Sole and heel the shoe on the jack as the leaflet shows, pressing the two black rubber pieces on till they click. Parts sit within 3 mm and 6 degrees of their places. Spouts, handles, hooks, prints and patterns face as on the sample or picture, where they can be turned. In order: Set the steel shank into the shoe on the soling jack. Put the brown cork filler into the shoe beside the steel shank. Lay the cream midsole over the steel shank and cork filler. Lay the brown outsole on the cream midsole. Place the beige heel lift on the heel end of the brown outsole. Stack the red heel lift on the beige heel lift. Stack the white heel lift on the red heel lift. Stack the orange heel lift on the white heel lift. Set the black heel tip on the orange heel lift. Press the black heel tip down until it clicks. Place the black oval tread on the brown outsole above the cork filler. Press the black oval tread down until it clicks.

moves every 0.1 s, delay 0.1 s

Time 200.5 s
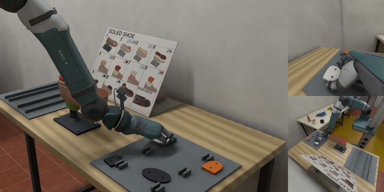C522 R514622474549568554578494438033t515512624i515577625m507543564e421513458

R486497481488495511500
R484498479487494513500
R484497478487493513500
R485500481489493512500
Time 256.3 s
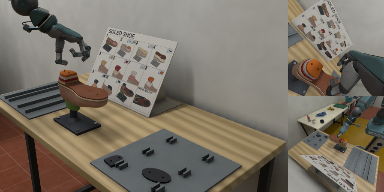C522 R445575511520595476585495552031t516515608i516578608m506544574e345468492

hold
R500499499
hold
Rt504502501i500503502m500500501
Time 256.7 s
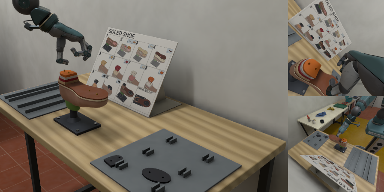C522 R445575510520595476585495552031t516515608i516578608m506544574e345468492

R500500500500500500500t527516504i500519506m499499515
Rt547536497i502540504m498529546
Rt549555482i506550494m498581544
Rt526564468i508541486m499602514
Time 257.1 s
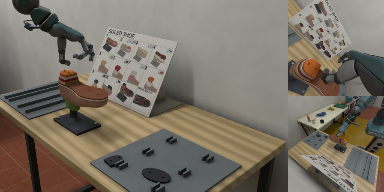C522 R445575510520595476585495552033t562546607i518617613m504571621e345468492

Rt494558467i508521489m500578486
Rt485536478i506510492
Rt491513491i502500500m500508494
Rt496495505i495479516m500479513
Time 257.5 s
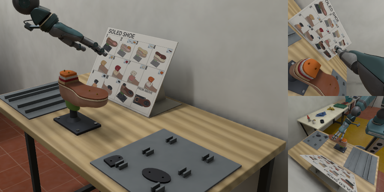C522 R445575510520595476585495552027t561601574i526639601m504648607e345468492

Rt493478513i491447528m500431515
Rt481465513i493422521m501403482
Rt469456502i497432508m502423455
Rt471465494i499461498m502464454
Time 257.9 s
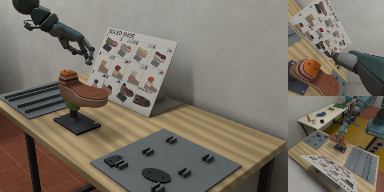C522 R445575510520595476585495552000t543569588i517564628m505551599e345468492

Rt481477494i500486497
Rt491490498i500496499m500499492
Rt494497496i501496499m500500497
Rt497498498 B496500500
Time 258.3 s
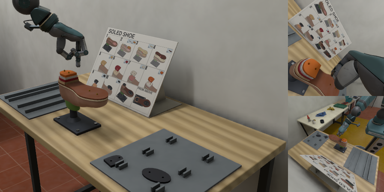C522 R445575510520595476585495552000t523546583i517550625m506544575e345468492

B483500500
Rt499499498 B467500501
B456500501
B455500501
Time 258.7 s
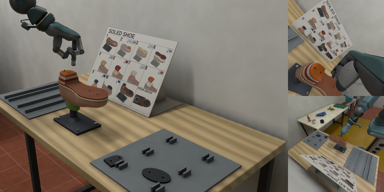C522 R437575519520595477585495552000t521544581i518548625m506544574e338468500

B464500501
R501501498 B480500500
hold
hold
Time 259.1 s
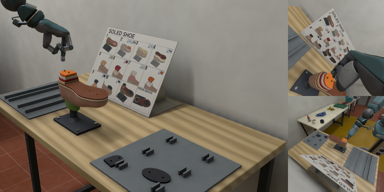C522 R430575526520595476585495552000t521544580i518548625m506544574e331468507

hold
hold
hold
hold
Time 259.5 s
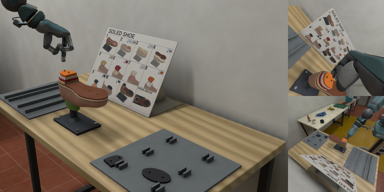C522 R431575526520595476585495552000t521544580i518548625m506544574e331468507

hold
hold
R511500492503506500500
R523500483507512501500
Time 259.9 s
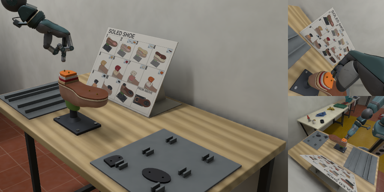C522 R432575525519595477586494550000t521544580i518548625m506544574e332469507

R533500474510518502500
R537500469512520501500
R539499465513522500500
R539500462513522500500
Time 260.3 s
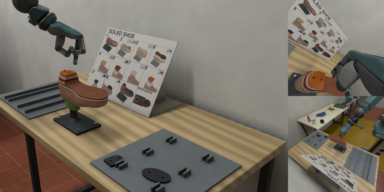C522 R446575514512599489597490523000t521544580i518548625m506544574e341474504

R538500459513522500500
R536500457513522499500
R535499455513522499500
R534500454513522498500
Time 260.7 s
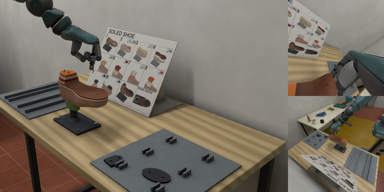C522 R461575498511599504599490490000t521544580i518548625m506544574e351481498

R533500452513522498500
R531500450513522498500
R529500448512521497500
R527501447512521497500
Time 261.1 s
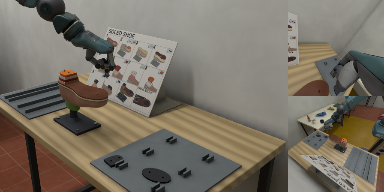C522 R475575479516597518591492459000t521544580i518548625m506544574e359489491

R526501446512521496500
R524502445512521496500
R520508450511519496500
R515518459509515497500
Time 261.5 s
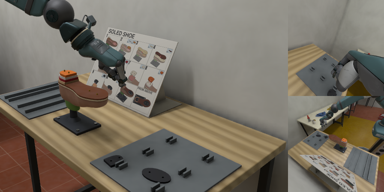C522 R485576459527592528575498434000t521544580i518548625m506544574e366501482

R509535475505509498500
R503551490
R500559498
R499560499
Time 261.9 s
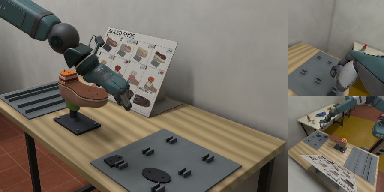C522 R488594453530590530569500428000t521544580i518548625m506544574e372512478

R499559499
R499557499
R500544500
R500529499
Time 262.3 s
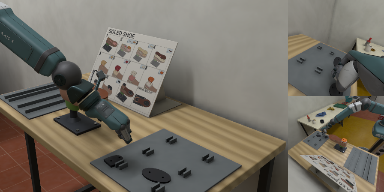C522 R488617453530591530569500428000t521544580i518548625m506544574e376526477

R500513499
R499505499
hold
hold
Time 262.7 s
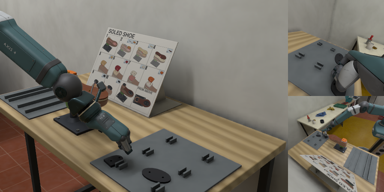C522 R488620452531590530569500428000t521544580i518548625m506544574e377529477

R499502500
R499505500
R499510500
R499512500
R496511499
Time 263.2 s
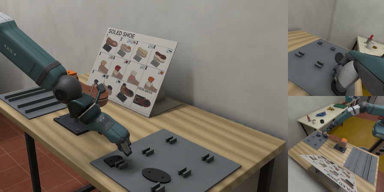C522 R487623452531590530569500428000t521544580i518548625m506544574e377531477

R494508499500501500500
R491504498
R488502497500501500500
R486501496500501500500
